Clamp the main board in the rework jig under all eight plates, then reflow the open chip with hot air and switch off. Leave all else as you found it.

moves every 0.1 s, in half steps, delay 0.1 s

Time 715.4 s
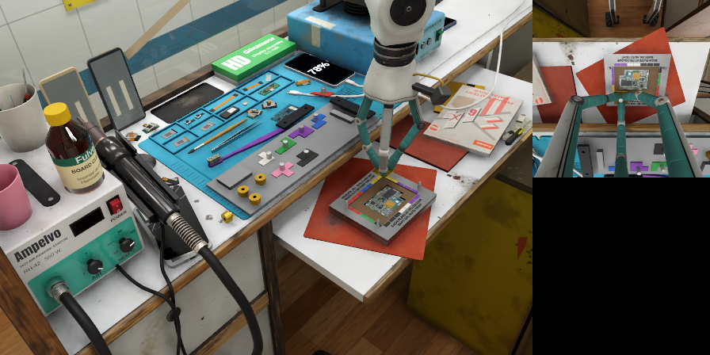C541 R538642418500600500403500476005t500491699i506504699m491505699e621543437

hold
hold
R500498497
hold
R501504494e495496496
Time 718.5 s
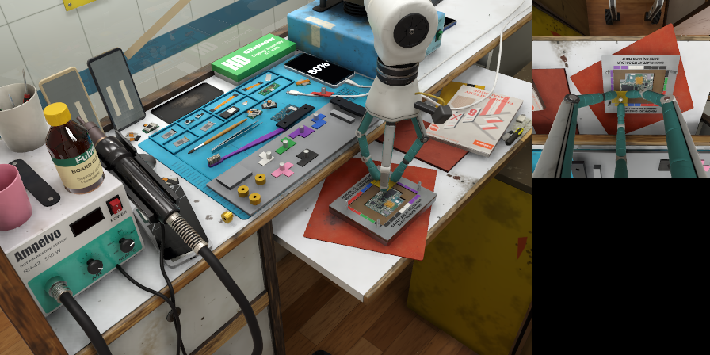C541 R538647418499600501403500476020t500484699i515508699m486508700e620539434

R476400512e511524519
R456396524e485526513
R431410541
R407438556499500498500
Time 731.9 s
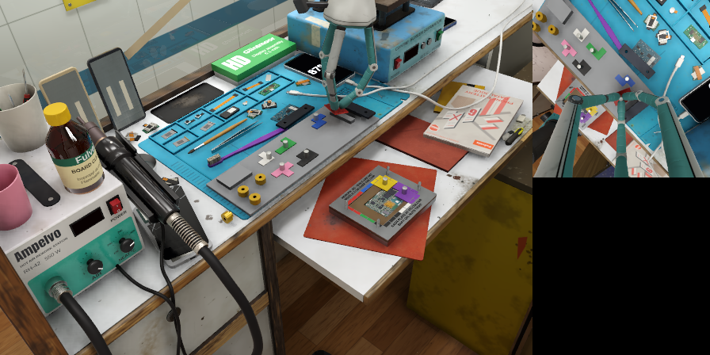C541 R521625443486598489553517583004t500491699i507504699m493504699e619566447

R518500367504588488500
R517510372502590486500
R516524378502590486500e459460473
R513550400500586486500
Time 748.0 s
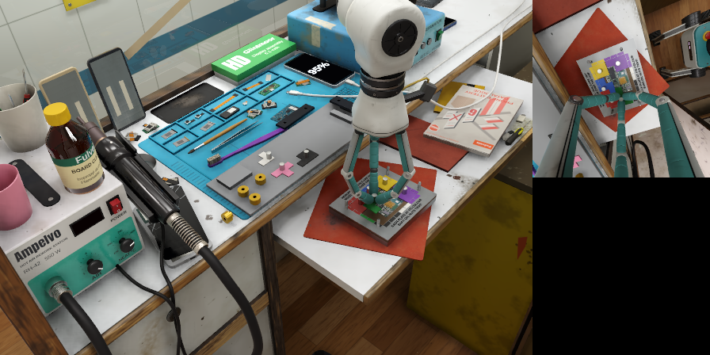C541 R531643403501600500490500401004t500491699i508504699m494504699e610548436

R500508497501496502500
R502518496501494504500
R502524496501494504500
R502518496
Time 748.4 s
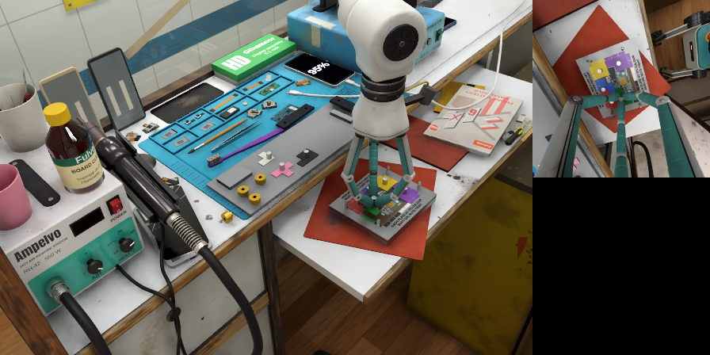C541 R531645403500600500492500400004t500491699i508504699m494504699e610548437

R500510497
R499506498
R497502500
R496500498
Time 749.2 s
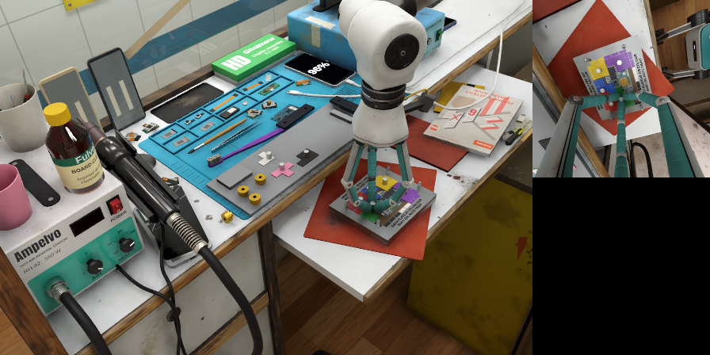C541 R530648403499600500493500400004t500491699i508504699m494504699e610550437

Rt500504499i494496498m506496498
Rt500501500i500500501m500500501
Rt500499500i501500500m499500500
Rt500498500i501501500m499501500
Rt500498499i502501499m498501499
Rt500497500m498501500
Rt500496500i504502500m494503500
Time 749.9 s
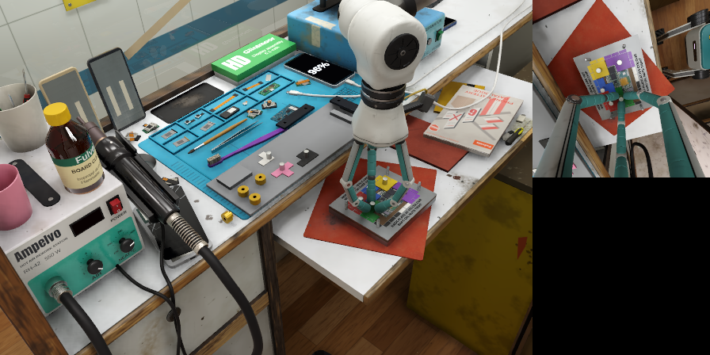C541 R530648403499600500493500400010t500488699i510506699m491505699e610550437

hold
hold
Ri501501500
R499484498t500499501
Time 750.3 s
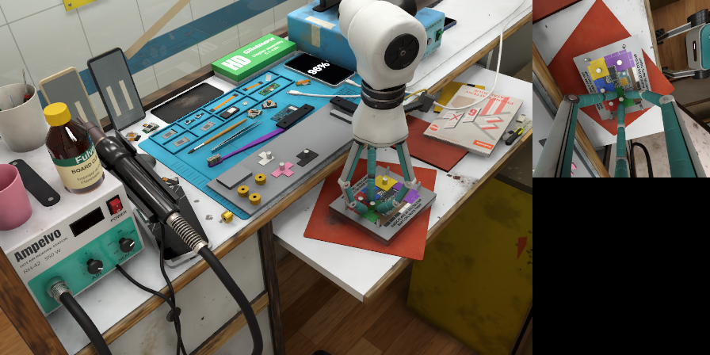C541 R530648403499600500493500400019t500484699i513508700m486508700e610550437

R494458502500496500500
R491438504500484500500
R489434505502466499500
R487438506502446499500
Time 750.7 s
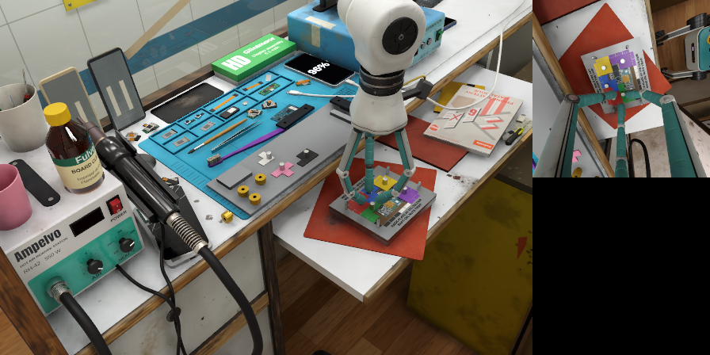C541 R529641404499600500498500400020t500483700i514508700m486508700e611548437

R483438510502430499500
R474438516500418500500e491508501
R465442523500412500500e480508497
R453452531500408500500
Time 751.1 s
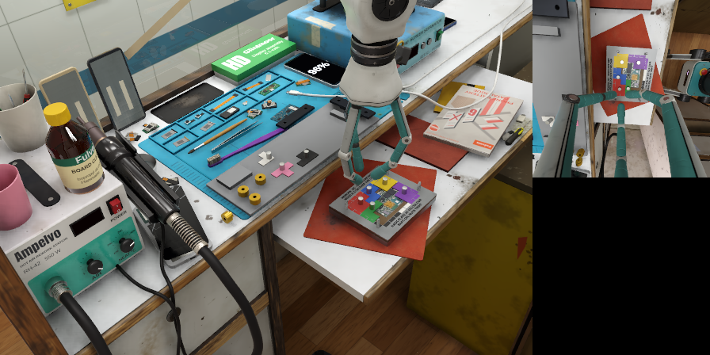C541 R526631406499600500537500407020t500483700i514508700m486508700e610548437

R444468535502406499500
R440482540502406499500
R437490540502406499500
R439496541502410499500
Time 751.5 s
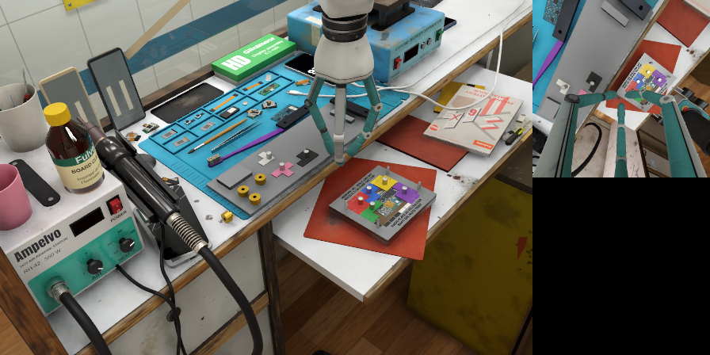C541 R517626413500600500579500439020t500483700i514508700m486508700e605551436

R442500539500414500500
R448506534501424502500
R458514527501436502500
R471516518501452502500e475522496
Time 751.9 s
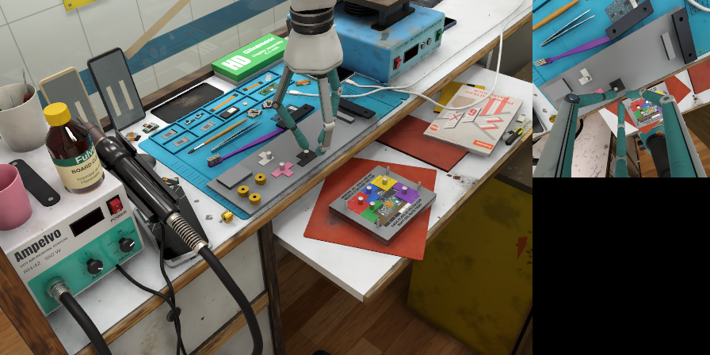C541 R508627419500600499598499482020t500483700i514508700m486508700e596556435

R484510509
hold
hold
hold
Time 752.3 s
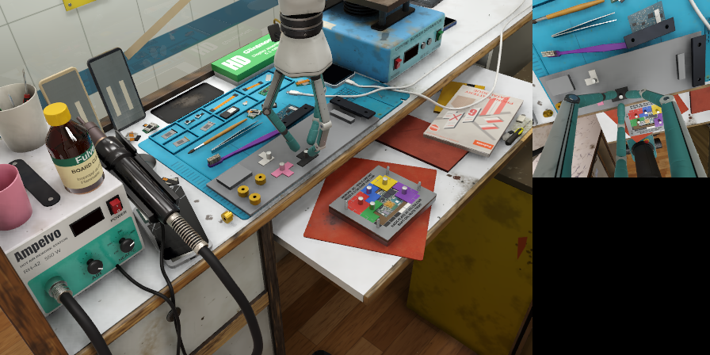C541 R505629421500600500600500498020t500483700i514508700m486508700e594558434

hold
R500508497t500504500i497498500m503499500
R499518496t500506500i496497500m505497500
R499522496t500506500i496497500
R500514497t500506500i495497500m504497500
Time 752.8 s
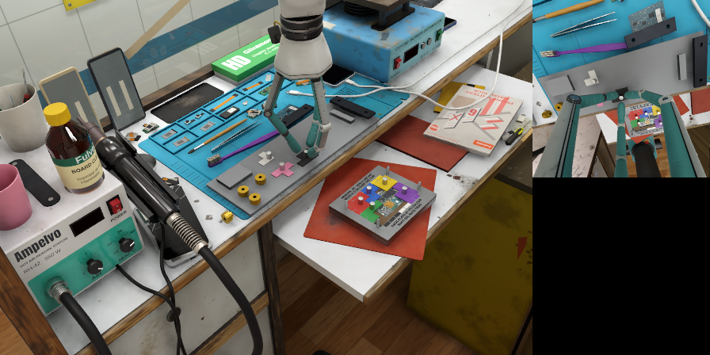C541 R505629421500600500600500498016t500486700i512507700m487508700e594559434

Rt500506500i495498500m505497500
R502496496t500502500i499500500m501500500
R512476489t500505497i494497497m506497497
R528456478t500509496i489494495m511494495
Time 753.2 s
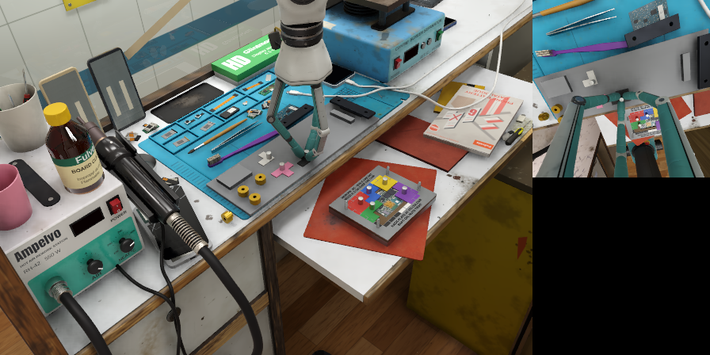C541 R505632421500600500600500498007t500492701i509505700m491505700e593560435

R562452453t500510496i487492494m513492494
R593466431
R616492418e583478527
R621512414
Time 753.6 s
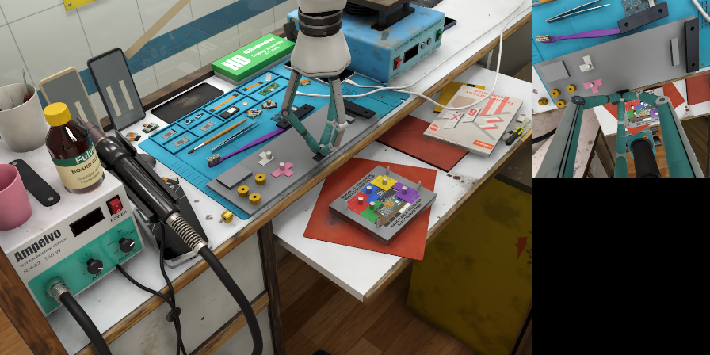C541 R513626415499600500600501498004t500493699i508504699m492505699e600556436

R606544425
R581576442
R554592462
R533586474
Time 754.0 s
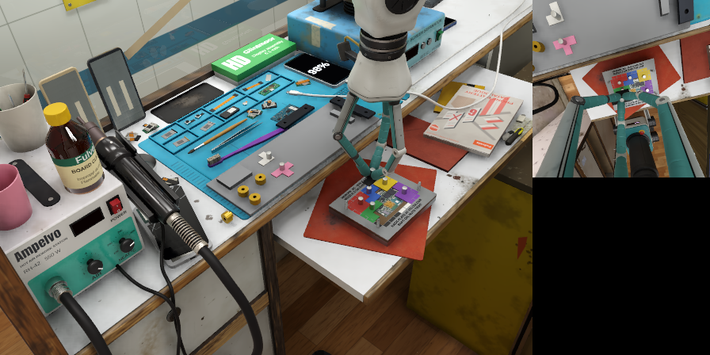C541 R531632403499600500600501498004t500493699i508504699m492505699e612555440

R517554483
hold
R502506496
hold
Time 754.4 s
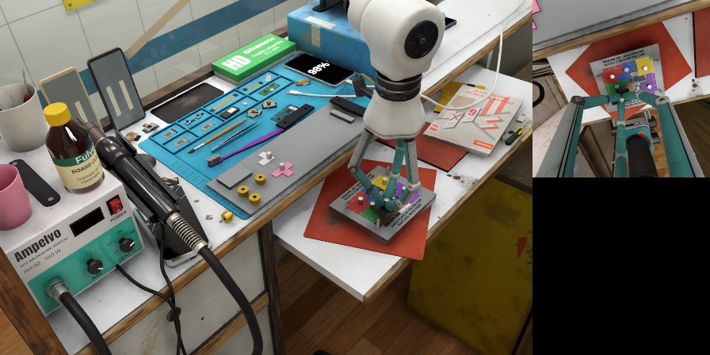C541 R535643400500600500600500498004t500493699i508504699m492505699e612560443

hold
R499510498500500497500
R497518500502500496500
R497522500e486506498
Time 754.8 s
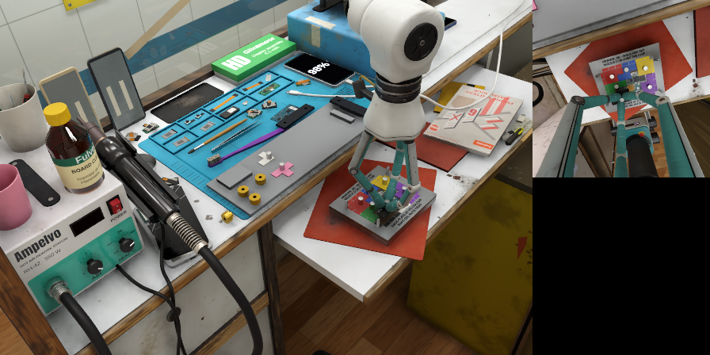C541 R535644400500600500600500498004t500493699i508504699m492505699e612560443

R497518500
R499510498
R500506497i487494495m513494495
R499502496
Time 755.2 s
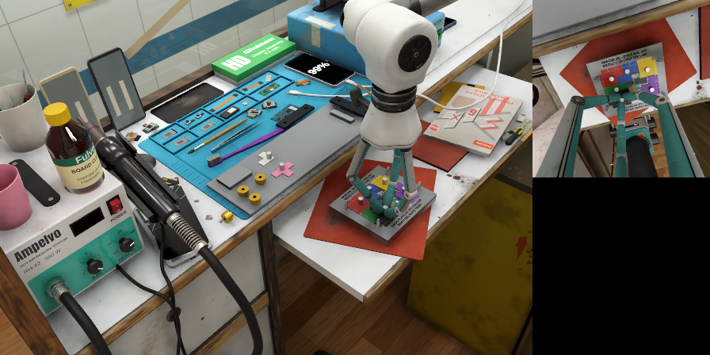C541 R535647400502600500600498498004t500493699i508504699m492505699e610560442

R498500494
hold
hold
hold
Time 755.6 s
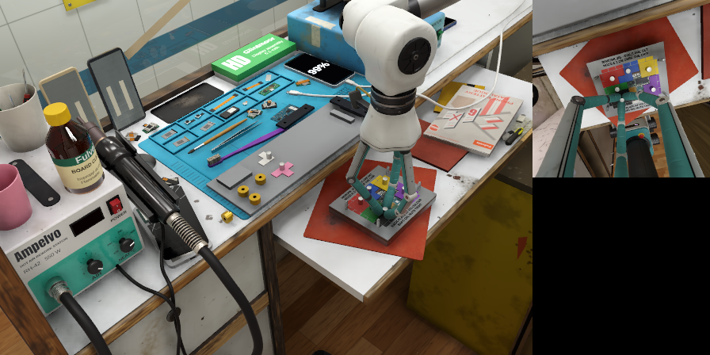C541 R535648399502600500600498498004t500493699i508505699m492505699e610560442

Rt500506498i490495496m510495496
Rt500502499i497498499m503498499
Rt500499500i501500500m499500500
Rt500499500i501501500m499501500
Rt500498500i501501500m499501500
Rt500498500i502501500m498501500
Rt500494500i504503500m495503500
Rt500494500i504502500m495503500
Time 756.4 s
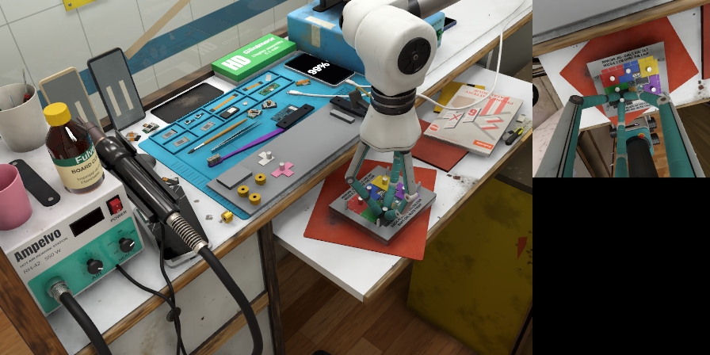C541 R535648399502600500600498498010t500490699i510506700m490506699e610560442

hold
Rt500498500
R499494498500498500500
R496468501500496500500
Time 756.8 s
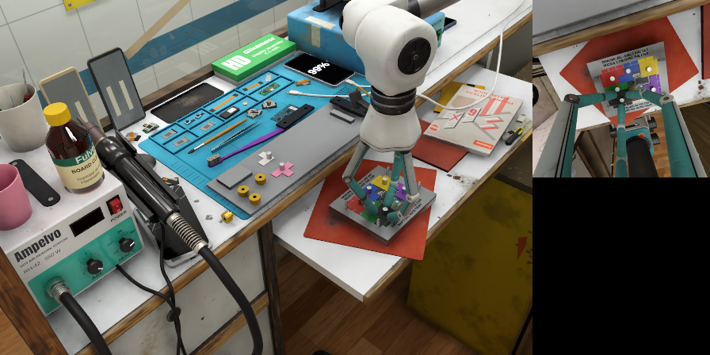C541 R535648399502600500600498498020t500484699i514508700m485509699e610560442

R490440503500490500500
R481414504500474500500m501499500
R470406506500454500500
R444410515500434500500
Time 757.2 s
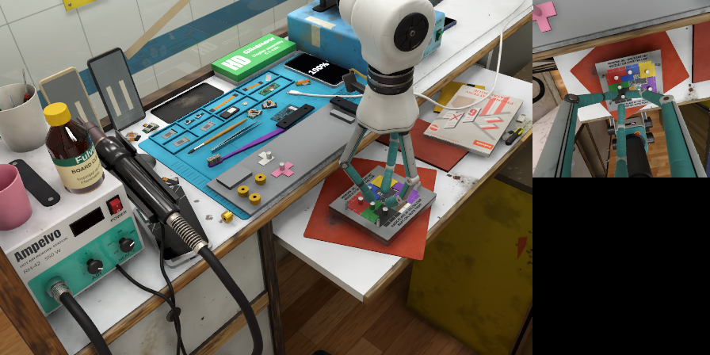C541 R532638400501600500600499507020t500484699i514508700m486509699e610558441

R417422525500420500500e449494477
R388448536500410500500e422508470
R371472543501406502500e410522466
R369490544500408503500e403534464
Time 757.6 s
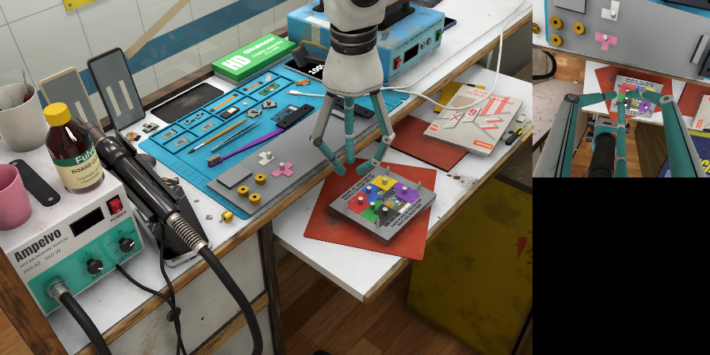C541 R518626405501600500586499550020t500484699i514508700m486508699e602556438

R377500541500414503500e405536460
R398508533500428503500
R420516525501442502500
R452516515501464502500
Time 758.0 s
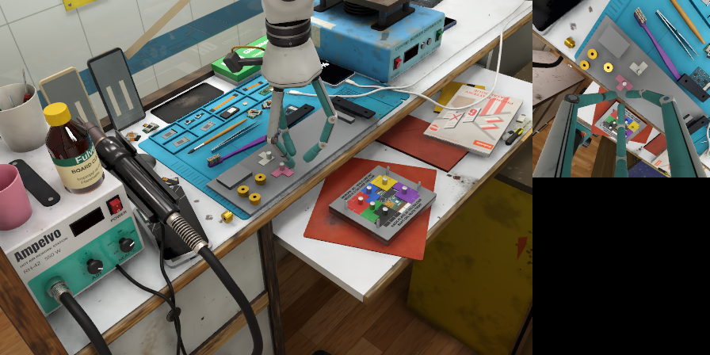C541 R499627412501600500554500584020t500484699i514508700m486508699e587561431

R476510507501480502500
hold
hold
R500498497
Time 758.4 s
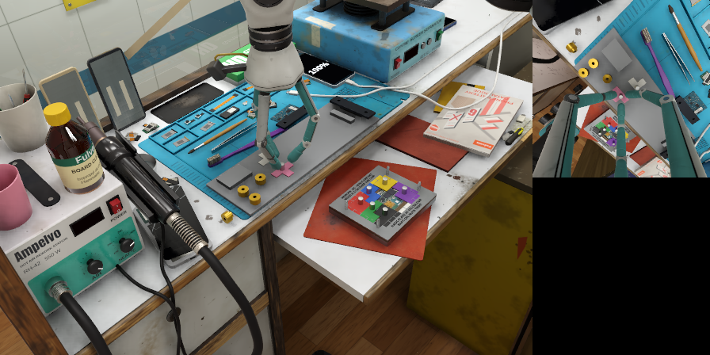C541 R494629414500600500543500590020t500484699i514508700m486508699e582564428

hold
R502504496t500505500i495497500m504498500
R502514496
R502520496t500505500i495497500m504498500
R502518496t500505500i495497500m504497500
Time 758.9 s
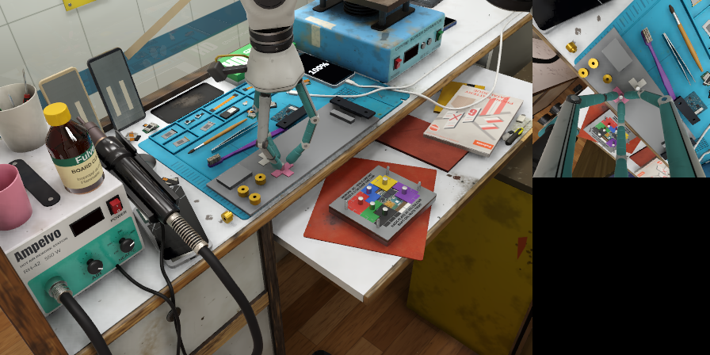C541 R494630414500600500543500590012t500488699i510506700m489506699e582564429

Rt500505500i495497500m504497500
Rt500501500i498499500m501500500
R505488497500502500500t500504498i493496496m506497497
R515466497500506500500t500508496i487493494m511494495
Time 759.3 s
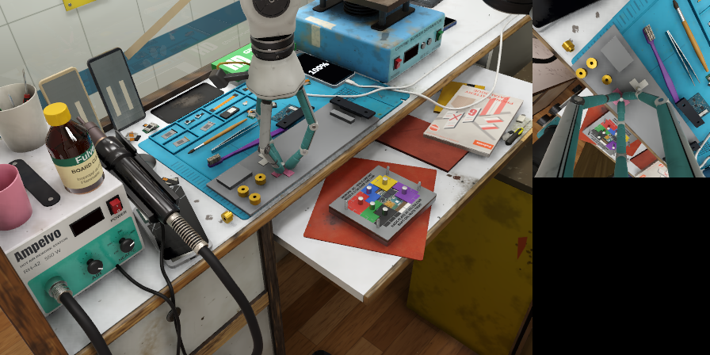C541 R494632414500600500543500590007t500491700i508505701m491505700e582565429

R528454495500524500500t500509496i487492494m512493495
R543458494501552502500
R554474493500582500500
R561488493500606500500e553474523
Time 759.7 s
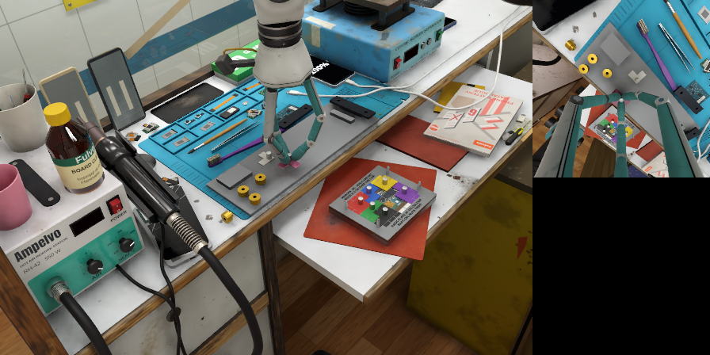C541 R498627413500600500554500584004t500492698i507504699m492505699e586562431

R570494492500620500500i487493495e560476526
R575496491500628500500e567474526
R576496493500632500500e563478524
R576498493500634500500e564478521
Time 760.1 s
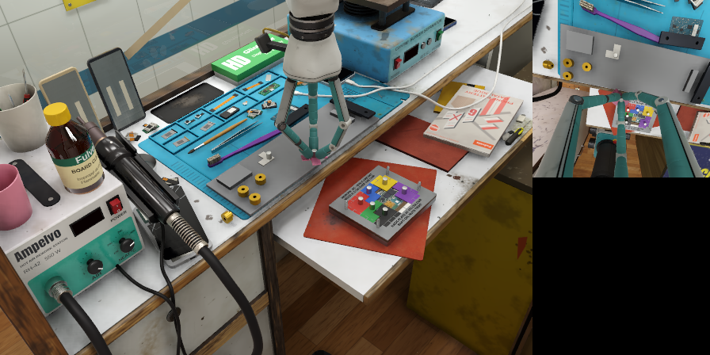C541 R509625412499600501594500535004t500492698i507504700m492505699e596557435

R575498491500634500500e562472515
R575500491500632500500
R573504492500632500500
R572514491499632498500
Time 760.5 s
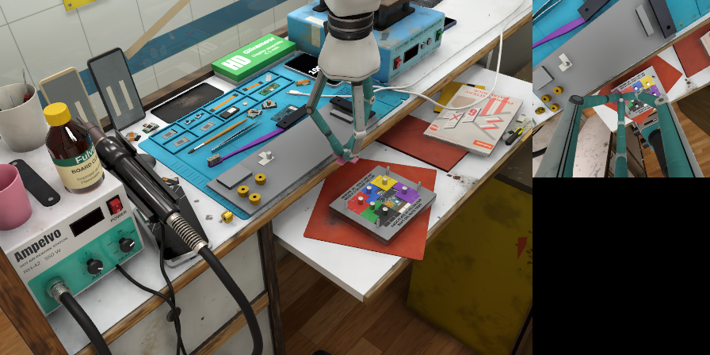C541 R521625412499600501592501461004t500492698i507504700m492505699e607552437

R563530492499634498500e550486508
R554544493500634500500e542490507
R541554495500632500500e528490502
R531560495500628500500
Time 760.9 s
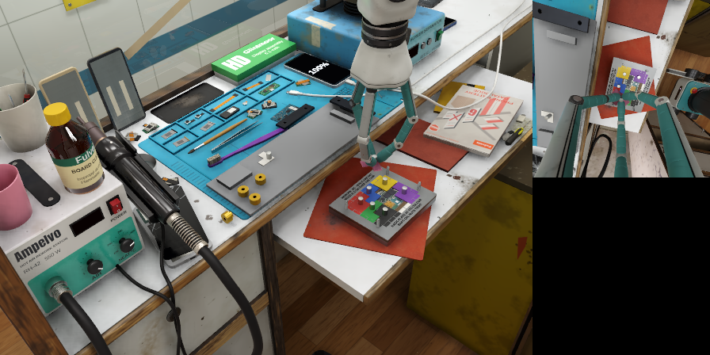C541 R533630411500600501539501408004t500492698i507504700m492505699e617548439

R522562497499616498500
R518556497500598500500e504520512
R514540495500570500500t500507498i487493494m513494495e500528514
R508524497500540500500e500526514
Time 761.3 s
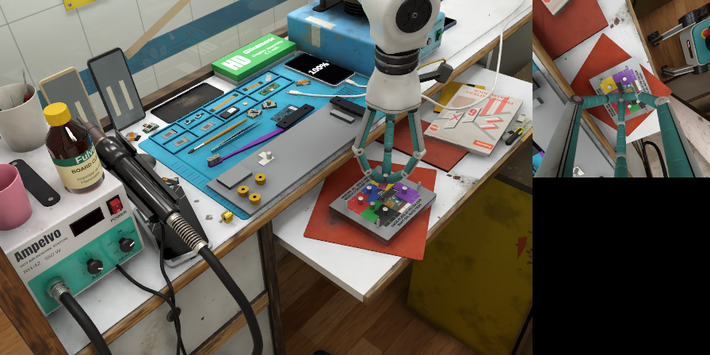C541 R537640410501600501473501404004t500492698i507504700m492505699e619548439

Re500518510
hold
hold
hold
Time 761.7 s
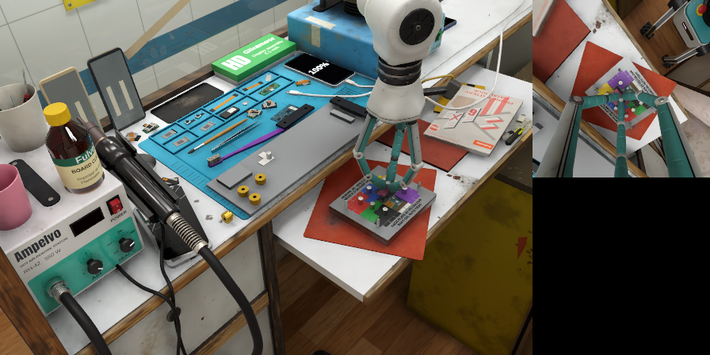C541 R538643410501600500456501410004t500492699i507504699m492505699e619550440

hold
hold
R502506496500506503500
R503518498496510505500
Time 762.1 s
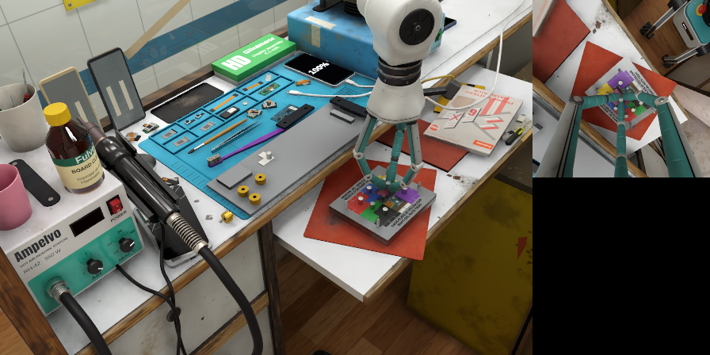C541 R538643410501600500456501410004t500492699i507504699m492505699e619550440

R505522497
R502518499
R500510497
R500506497
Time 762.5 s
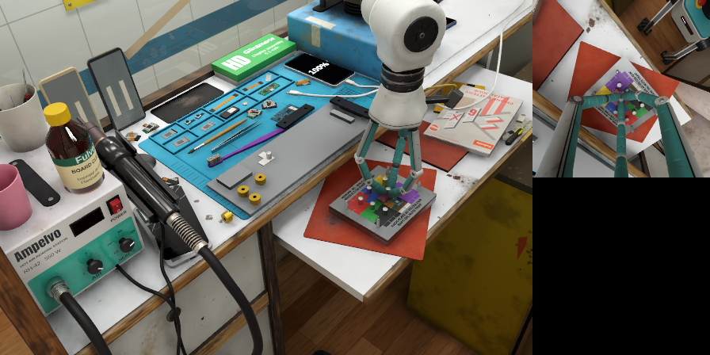C541 R538647410499600499452498412004t500492699i507504699m492505699e620552442

R499502498
hold
hold
hold
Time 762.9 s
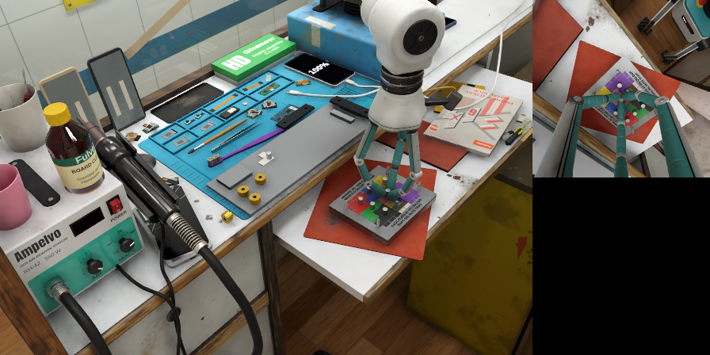C541 R538648410499600499452498412004t500492699i507504699m492505699e620553442

Rt500506498i490496496m509495496
Rt500502500i497499499m503498499
Rt500499500i501500500m499500500
Rt500499500i501500500m499501500
Rt500498500i501501500m499501500
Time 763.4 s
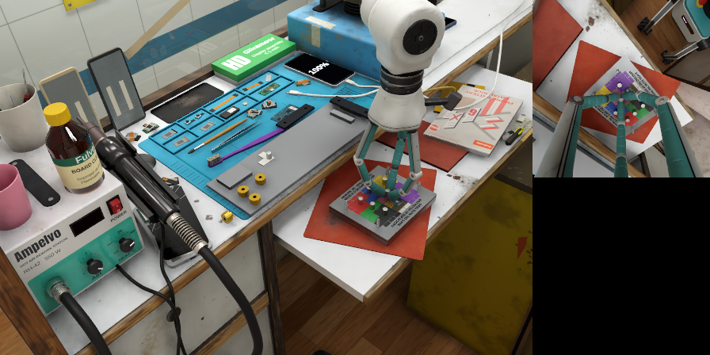C541 R538648410499600499452498412007t500491699i508504700m491505699e620553442

Rt500498500i502501500m498501500
Rt500495500i505503500m496502500
hold
Rt500497500
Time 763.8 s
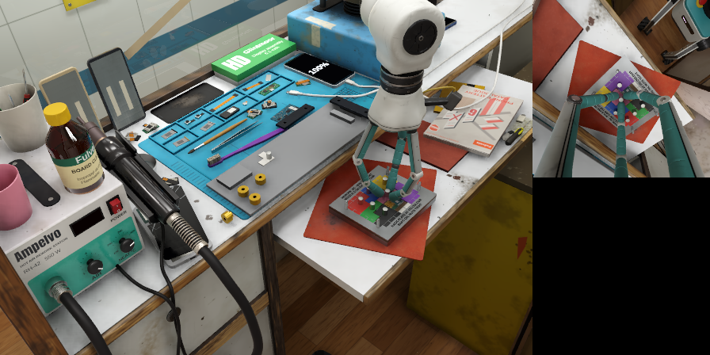C541 R538648410499600499452498412013t500487699i511506700m488507699e620553442

hold
R499494498t500499500
R496470501500498500500
R490442500500492500500
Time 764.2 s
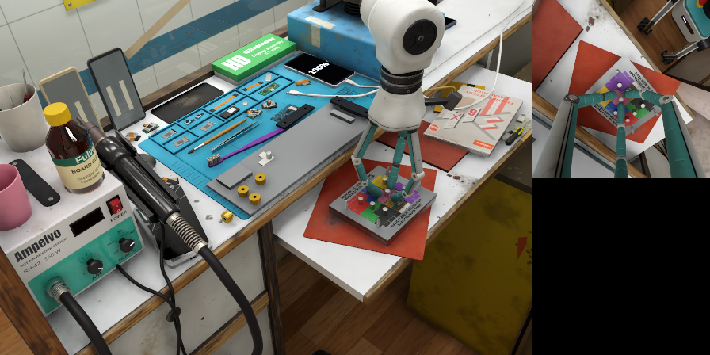C541 R538647410499600499452498412019t500484699i514508700m486508700e620553442

R486424500500474500500
R478418501500454500500
R465420506502434499500
R445422509502420499500
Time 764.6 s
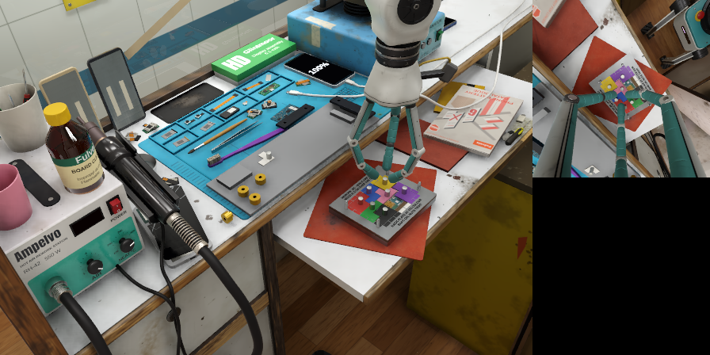C541 R535636411499600498468498405019t500484699i514508700m486508700e620550441

R423438513502410499500e435504485
R405460518503406500500e416514481
R393480522503404500500e405524477
R387492521501402502500e400530473
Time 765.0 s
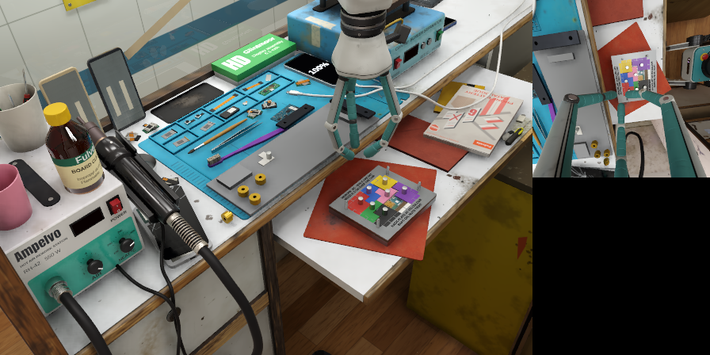C541 R523626414500600499518499402019t500484699i514508700m486508700e611550438

R386496522501402502500e396536468
R387496521501402502500
R393498519502406503500
R402502518502414503500
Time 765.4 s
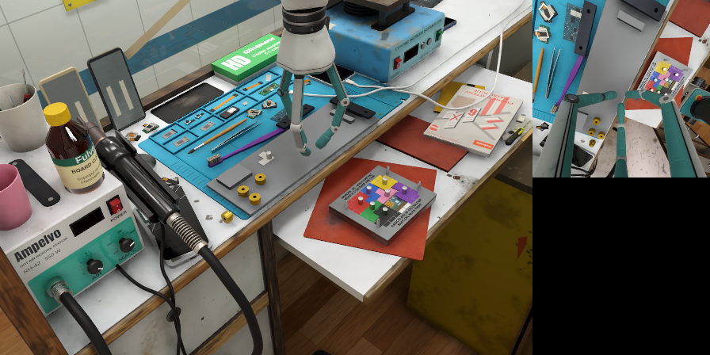C541 R504626418501600499567498426019t500484699i514508700m486508700e594555433

R418510516502426503500
R435516512504440502500
R459514507503462500500
R480508502501480502500
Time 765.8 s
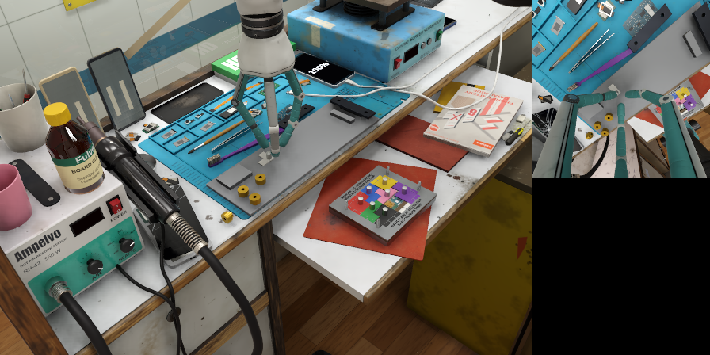C541 R490628421501600500591499460019t500484699i514508700m486508700e581561426

hold
hold
hold
hold
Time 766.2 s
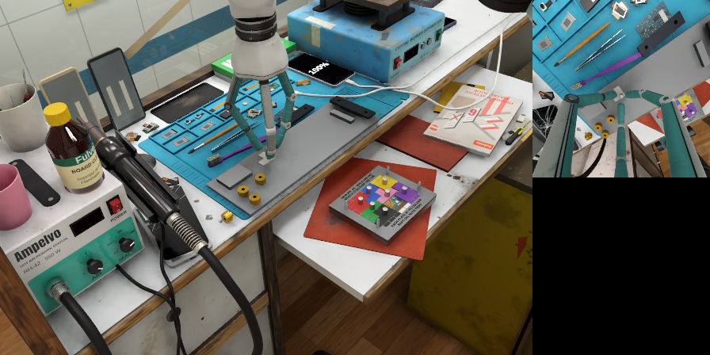C541 R489629422500600500594500465019t500484699i514508700m486508700e578562425

R502510496t500504500i495497500m504498500
R502520496
R500522497t500504500i495497500m504497500
R500514497t500504500i495497500m504497500
Rt500504500i495497500m504498500
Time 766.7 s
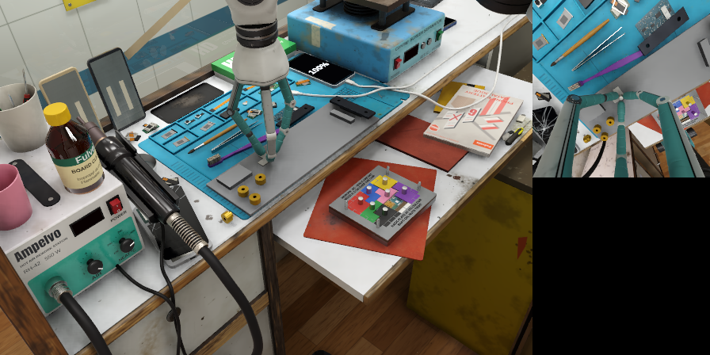C541 R489631422500600500594500465010t500488699i509505700m490506700e579563426

R502496496t500501500i498499499m501500500
R511476495t500504498i493496496m506497497
R527456490t500508496i488494494m511494495
R564452479t500509496i487493494m512493494
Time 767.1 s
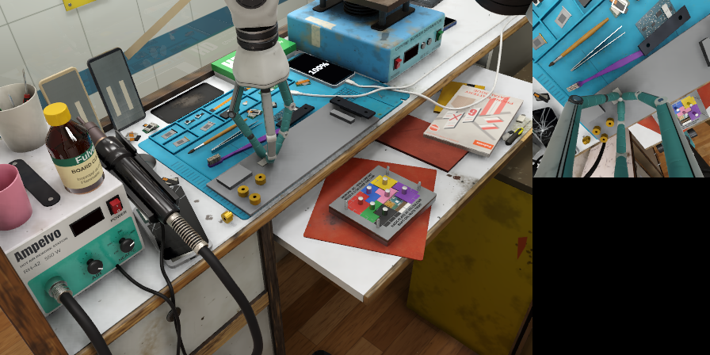C541 R489632421500600500594500465006t500489699i507504700m492505700e579563426

R597464468i488493495m512493495
R624484461502500499500e600470554
R636492457
R641496454
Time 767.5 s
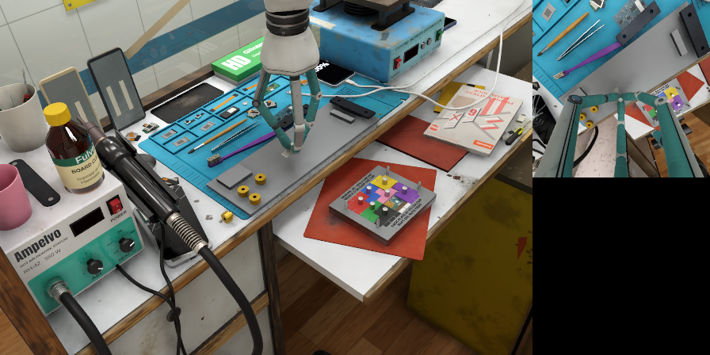C541 R502625418499600501593501465004t500490698i506503699m493504699e591557432

R641500454
R638510456
R632524458500500497500e593508534
R606554466e574516528
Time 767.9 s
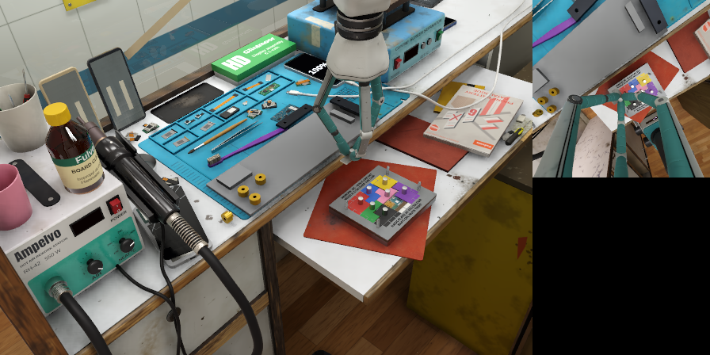C541 R526626410499600501593501465004t500490698i506503699m493504699e610554440

R577578474
R549586482
R532578487
R517550490
